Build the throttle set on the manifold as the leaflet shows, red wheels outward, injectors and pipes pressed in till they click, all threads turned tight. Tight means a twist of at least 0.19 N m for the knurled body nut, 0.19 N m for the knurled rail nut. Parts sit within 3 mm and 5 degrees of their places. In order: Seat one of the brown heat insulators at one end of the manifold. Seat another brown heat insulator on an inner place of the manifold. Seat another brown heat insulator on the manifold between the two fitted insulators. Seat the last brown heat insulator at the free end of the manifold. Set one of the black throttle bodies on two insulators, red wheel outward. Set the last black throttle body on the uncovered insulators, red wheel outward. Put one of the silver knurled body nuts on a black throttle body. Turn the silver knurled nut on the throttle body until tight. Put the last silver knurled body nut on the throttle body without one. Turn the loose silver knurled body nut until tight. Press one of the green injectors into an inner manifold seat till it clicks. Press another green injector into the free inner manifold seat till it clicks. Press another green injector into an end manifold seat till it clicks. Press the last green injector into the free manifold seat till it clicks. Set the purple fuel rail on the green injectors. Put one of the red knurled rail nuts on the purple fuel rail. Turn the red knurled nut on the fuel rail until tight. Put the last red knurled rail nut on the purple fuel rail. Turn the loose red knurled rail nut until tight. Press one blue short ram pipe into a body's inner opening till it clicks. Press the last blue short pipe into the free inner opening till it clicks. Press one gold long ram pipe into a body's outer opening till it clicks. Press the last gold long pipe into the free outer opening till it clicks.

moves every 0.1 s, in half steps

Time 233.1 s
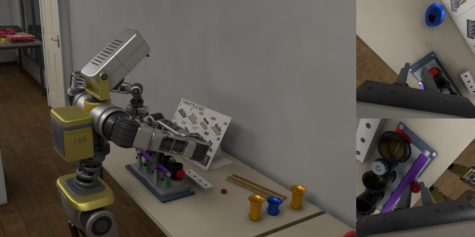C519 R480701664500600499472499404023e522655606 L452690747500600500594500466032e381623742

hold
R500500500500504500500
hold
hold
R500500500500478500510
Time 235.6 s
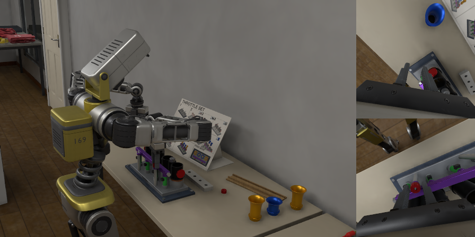C519 R480701664500600500456500590033e525636609 L452690747500600500594500466032e381623742

R500500500499386502500
R500500500500384500500
R500500500500384500500
R500500500500384500500
R500500500500392500500
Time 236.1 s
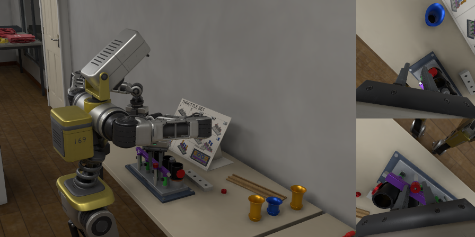C519 R480701664500600499400500504033e525633610 L452690747500600500594500466032e381623742

R500500500500432500500
hold
R500500500500496500500
hold
hold
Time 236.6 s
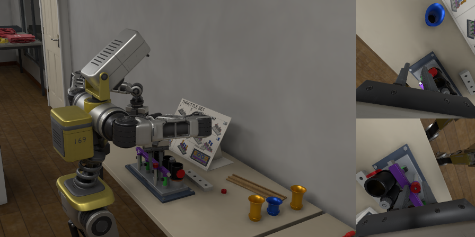C519 R480701664500600499403500474033e525632610 L452690747500600500594500466032e381623742

R500500500500522500467
R500500500500548500500
R500500500500578500500
R500500500500602500500
R500500500500614500500
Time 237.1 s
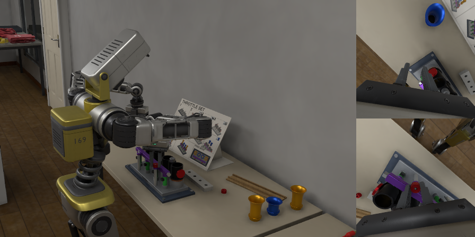C519 R480701664500600499404500527024e525634610 L452690747500600500594500466032e381623742

R500500500500616500500
R500500500500616500500
R500500500499616497500
R500500500499616497500
R500500500498616499500
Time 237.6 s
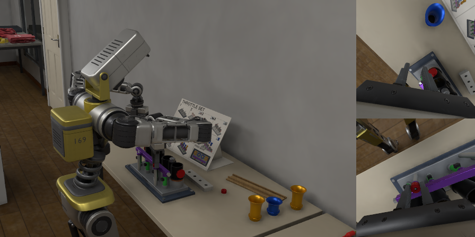C519 R480702664500600499479501598024e525637609 L452690747500600500594500466032e381623742

R500500500500616500500
R500500500498616499500
R500500500498616499500
R499500502498616499500
R499500502498614499500
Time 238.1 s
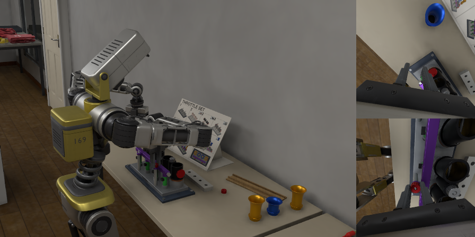C519 R480702664500600499576501565024e525642608 L452690747500600500594500466032e381623742

R499500502501614498500
R499500502501616498500
R499500502499616497500e498512499
R499500502499616497500
R501500503499616497500
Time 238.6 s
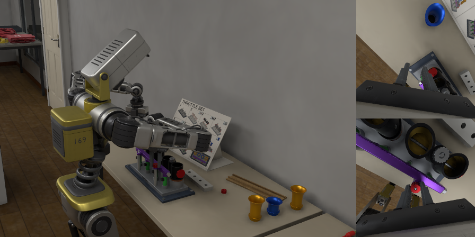C519 R480702664500600499593500464024e524646607 L452690747500600500594500466032e381624742

R502500501501616498500
R502500501499616497500
R502500501499616497500
R502500501499616497500
R502500501499616497500
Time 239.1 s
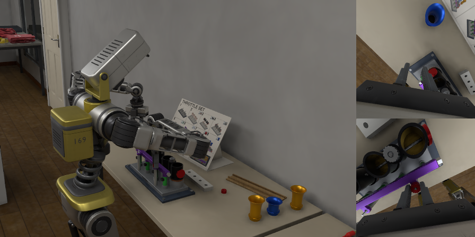C519 R480702664499600500513500401024e523652606 L452690747500600500594500466032e381623742

R502500501498608499500
R500500500498568499500
hold
hold
hold
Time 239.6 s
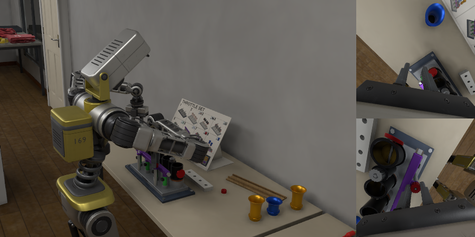C519 R480702664500600500462500408024e521655606 L452690747500600500594500466032e381623742

R500500500498478499510
R500500500498452499500
R500500500500422500500
R500500500499398502500
R500500500499388502500
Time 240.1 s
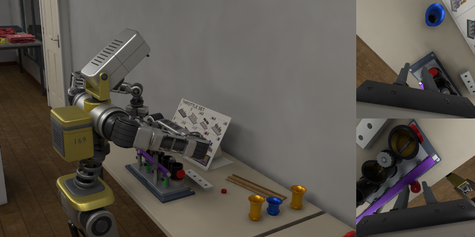C519 R480702664500600499515499401034e522652607 L452690747500600500594500466032e381623742

R500500500499386502500
R500500500500384500500
R500500500502384501500
R500500500501384503500
R501500498499384502500
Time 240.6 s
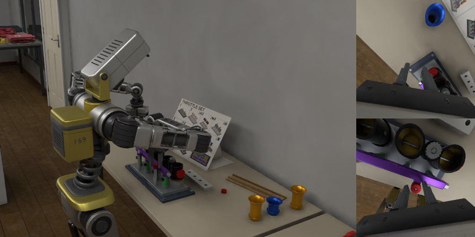C519 R480702664500600499594500466034e524646607 L452690747500600500594500466032e381623742

R500500500500384500500
R500500500500386500500
R500500500502386501500
R500500500499384502500
R500498500499384502500
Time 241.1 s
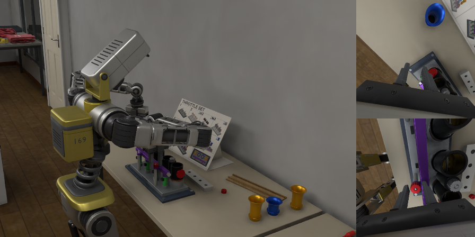C519 R480702664500600499575500567034e525641608 L452690747500600500594500466032e381623742

R499500502499384502500
R500500500500384500500
R500500500502384501500
R500500500501386503500
R500500500499386502500
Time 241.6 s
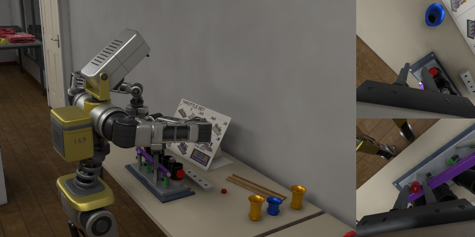C519 R480702664500600499477500597034e525637609 L452690747500600500594500466032e381623742

R500500500500384500500
R500500500500384500500
R500500500499384502500
R500500500499384502500
R500500500500386500500
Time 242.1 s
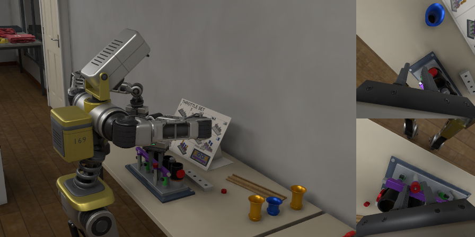C519 R480702664500600499403500526034e525634610 L452690747500600500594500466032e381623742

R500500500500394500500
R500500500500432500500
R500500500500474500500
hold
hold
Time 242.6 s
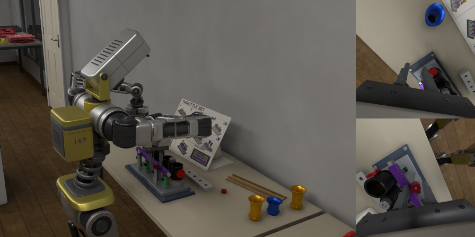C519 R480702664500600499403500474034e525632610 L452690747500600500594500466032e381623742

R500500500500522500466
R500500500500548500500
R500500500500578500500
R500500500500600500500
R500500500500610500500
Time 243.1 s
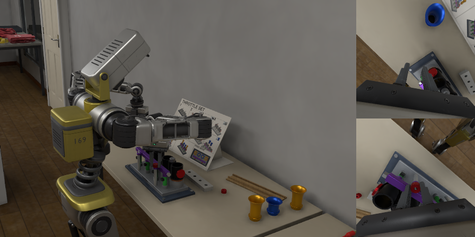C519 R480702664500600499404500527024e525634610 L452690747500600500594500466032e381623742

R500500500501612498500
R500500500501612498500
R500500500501614498500
R500500500499614497500
R500500500498614499500e500504500
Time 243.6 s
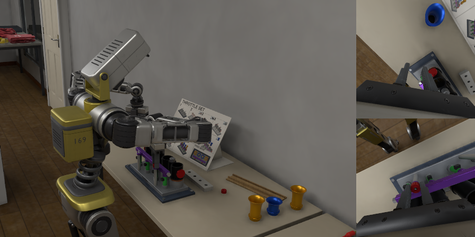C519 R480702664500600500476500597024e525637609 L452690747500600500594500466032e381623742

R500500500498612499500
R500500500498612499500
R500500500498614499500
R500500500498614499500
R500500500498614499500
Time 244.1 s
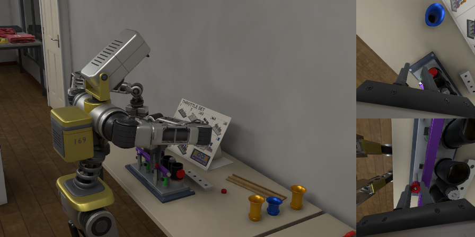C519 R480702664500600499572501569024e525640608 L452690747500600500594500466032e381624742

R499500502498614499500
R499500502498612499500
R499500502501612498500
R499500502501614498500
R500500500501610498500
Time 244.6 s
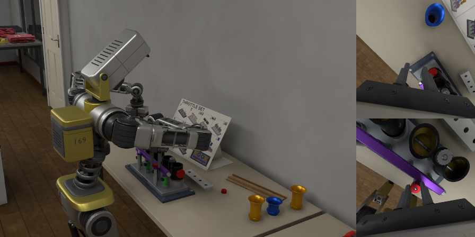C519 R480702664499600499596500471023e524645607 L452690747500600500594500466032e381624742

R502500501499592497500
R500500500498574499500
R500500500500564500500
R500500500500562500500
R500500500500484500500
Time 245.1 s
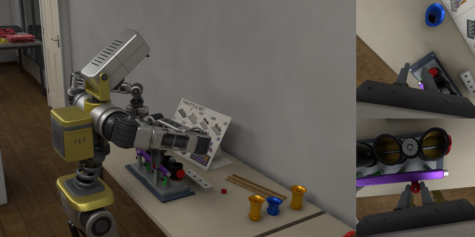C519 R480702664500600499556500417024e524649607 L452690747500600500594500466032e381624742

hold
hold
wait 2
R500500500500506500500
R500500500500518500500
R500500500498534499500
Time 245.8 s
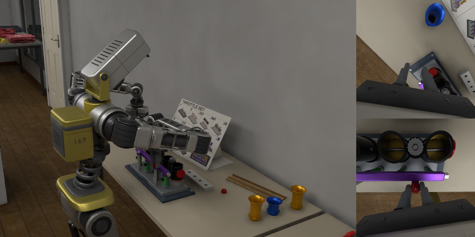C519 R480702664500600499567500426023e524648607 L452690747500600500594500466032e381624742

R500500500498542499500
R500500500500530500500
hold
hold
R502500501500504500514
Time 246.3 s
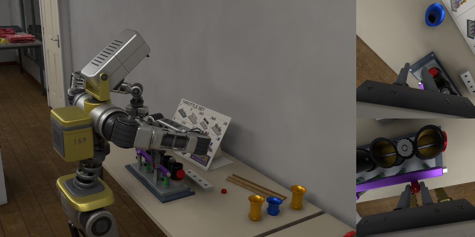C519 R480702664500600499552499415023e523649607 L452690747500600500594500466032e381624742

hold
hold
hold
R498496499
R498480499
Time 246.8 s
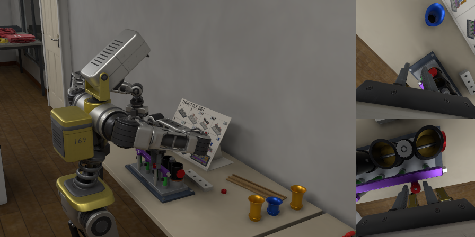C519 R480702664499600499551499414037e524649607 L452690747500600500594500466032e381624742

R503462495
R519456472
R534460444
R545472424
R550484416
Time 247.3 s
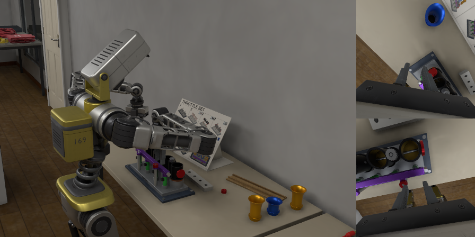C519 R487692654500600499551500414037e529644596 L452690747500600500594500466032e381624742

R552486412
R551484414501500498500
R547486424
R539490437
R525502459
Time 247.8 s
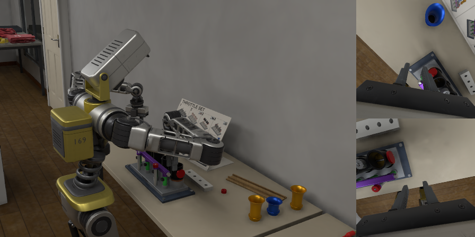C519 R499688632500600500551500414037e532640568 L452690747500600500594500466032e381624742

R514512475
R507512490
hold
hold
hold
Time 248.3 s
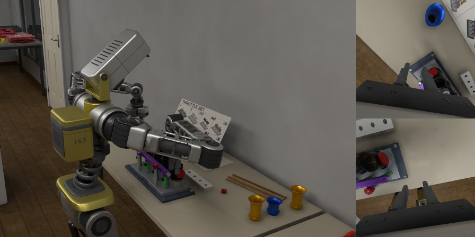C519 R501690629500600500551500414037e531641564 L452690747500600500594500466032e381624742

B501500505
B505500517
B510500535
R501500503 L499502502 B515501551
B518501560
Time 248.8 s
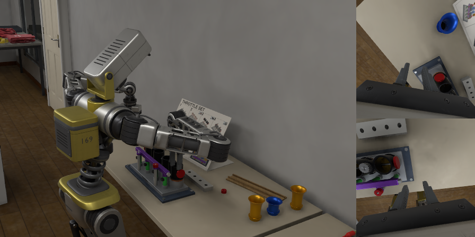C519 R503690642500600500560500420037e538641577 L440690753500600500597500477032e372624740

R499500502500498500500 L496500502 B519501563
R500500500 B517501559
L500500500 B514501550
L501500499 B510500535
B504500517
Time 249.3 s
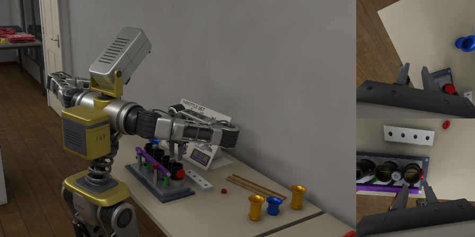C519 R503690662500600500575500433037e550641607 L421690760500600500600500495032e355624734

R502500496500502500500 L504498499
hold
R500500500 L500500500
hold
hold
hold
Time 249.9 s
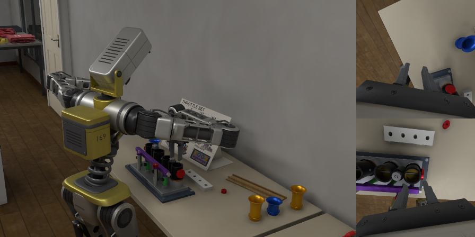C519 R503690661500600500574500433037e550641608 L421690759500600500600500495032e354624734

R513496500500512500509 L516508507503504500540
R531496500500524500500 L537516516504508499540
R558508501500540500500 L563526526506512501540
R577522501500552500500 L582534533507514499521
R587534501500558500500 L590536537509514498500
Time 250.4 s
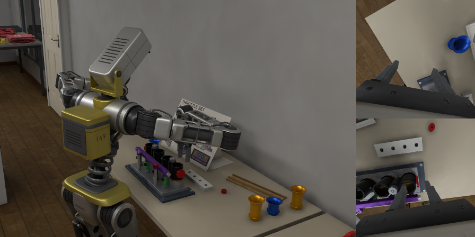C519 R514692662500600500552500415046e551640600 L434695764500600504599500487086e367624740

R587540501500558500500 L590536540509514498500
R587542501500556500500 L590534540509516498500
R588544502502556499500 L592534538509516498500e594514513
R588548502502556499500 L594532539510514497500e594514507
R587552501500554500500 L592532538510514497500
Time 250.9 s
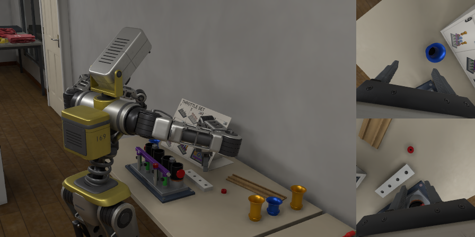C519 R538704662500600500501500400046e550643591 L458704775503599512596500473086e392628744

R587556501500552500500 L578532534507514496500
R582558502502550499500 L564530527506512498500
R565558500500544497500e497512513 L541528518506508498500
R548556502499534498500 L522524511
R528546503500522500500 L508514506
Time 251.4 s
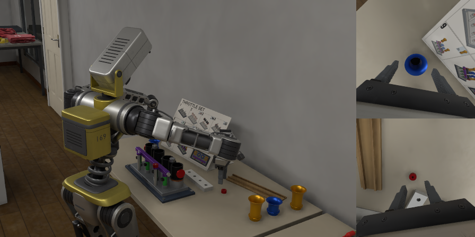C519 R557719662500600499460499409046e549647593 L473712781506599516594500465086e408634742

R513534500502512499500
R504518499
hold
hold
hold
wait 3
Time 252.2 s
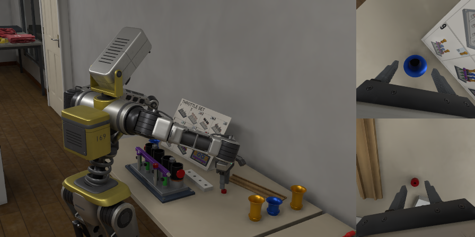C519 R559724662500600500455500411046e549649594 L473713781506598516594500465086e409635742

R500512503
R499526506
R499534506
R500532503
R500524500
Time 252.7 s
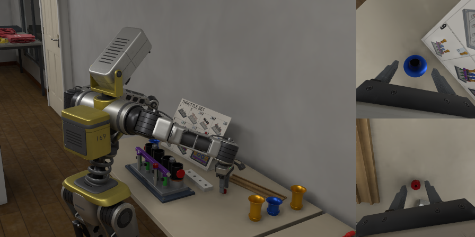C519 R559730663500600500455500411046e548652596 L473713781506598516594500465086e409635742

R500514500
R500506500
hold
hold
L501516502500502500500
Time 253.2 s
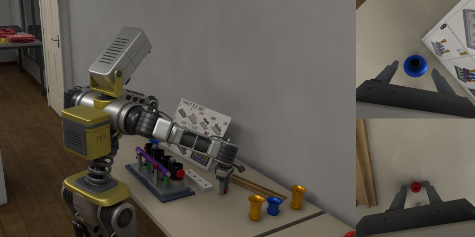C519 R559732663500600500455500411046e548652596 L473713781506598516594500465086e409635742

R500500500 L503530503
L503538500
L503538500
L500534500
L500524500
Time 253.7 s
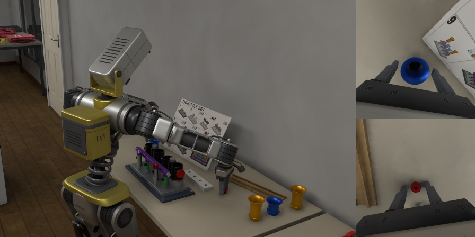C519 R559732663500600500455500411046e548653596 L474722782506599516593500464086e412640741

L500514500
L500508500
hold
hold
hold
R500500500498500501460 L500500500500500500460
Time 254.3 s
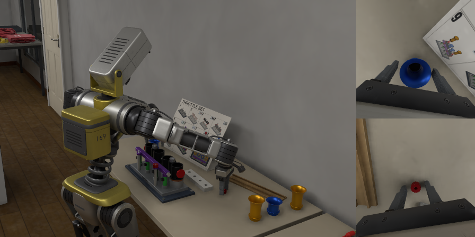C519 R559732663500600500455500411046e548652596 L474724782506598516593500464086e412641740

R500500500498500501460 L500500500500500500460
R500500500500500500460 L500500500500500500460
R500500500500500500490 L500500500500500500490
R500492500500498500490 L499488498500500500490
R498474501500492500490 L499470498500502500490
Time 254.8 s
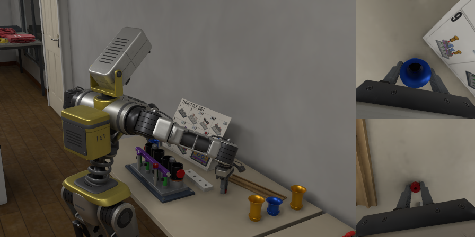C519 R559731663500600499455499411024e548652596 L474723781506598516593500464065e412641740

R494460502500478500500 L491446489500504500500
R487452506500458500500 L477426472500508500500
R480450507500444500500 L464416460500510500500
R472454510501438502500 L460414455500512500500
R469460513501438502500 L459416451498512501500
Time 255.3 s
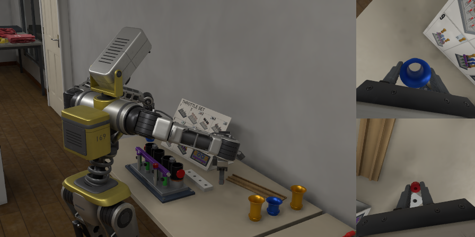C519 R555719665500600500494500400024e549648595 L467704774508598517590500457065e397628744

R467464514500438500500 L459418451498512501500
R465466514500438500500 L459418451497512500500
R463468515500438500500 L459416451497510500500e438460491
R463470515500440500500 L459416451500510500500e443460488
R460472515500440500500e504484517 L459416451500512500500
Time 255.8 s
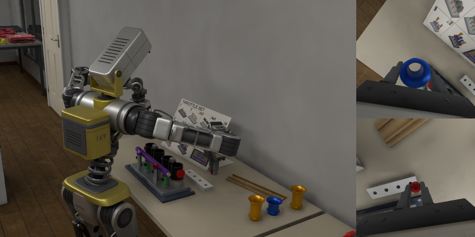C519 R545710669500600500550500413024e550645597 L456682761510598516585500448065e380618743

R460472515500438500500 L459416451498512501500
R462472516500438500500 L459416454498510501500
R460476515500440503500 L460416452498510501500
R460476515500440503500 L460414452498510501500
R460476515500438500500 L463420455498510501500
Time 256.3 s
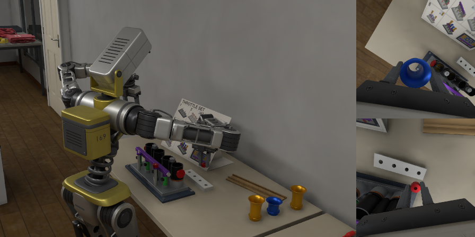C519 R534703673499600500589501454024e551642603 L445659748511598514580500440065e367612738

R460476518502438499500 L467432460498510501500
R459478516500440500500 L474452469498508501500
R459478516500440500500 L481474477500506500500
R459480516500438500500 L488490486500504500500
R459480516501438502500
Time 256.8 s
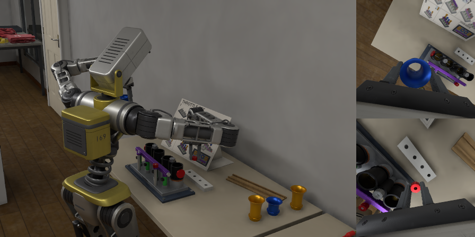C519 R523697677500600500599500511024e550640610 L438648740512598514576500434065e361610735

R459480516501438502500
R460480518500440500500
R457482517500440500500 L500500500
R457484517500438500500
R459484516500438500500e493484535
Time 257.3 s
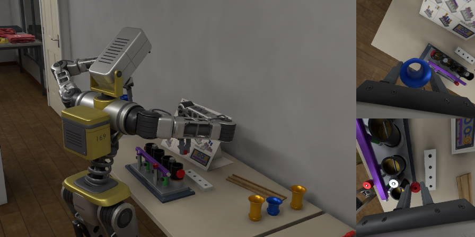C519 R512692682500600500577500564024e549638619 L438648740511598513575500434065e362610735

R459484516500440500500
R469486513500454500500
R484494506500476500500
hold
hold
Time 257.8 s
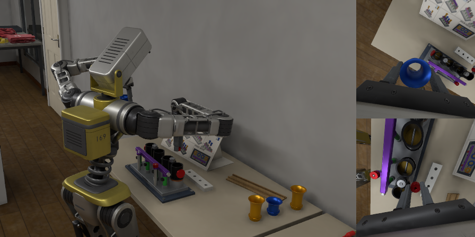C519 R505689684500600500552500586024e547636625 L438648740512598513575500434065e362610735

hold
R484494508500476500500
R466488515500450500500
R457486517500438500500 L498500501
R457486515500438500500
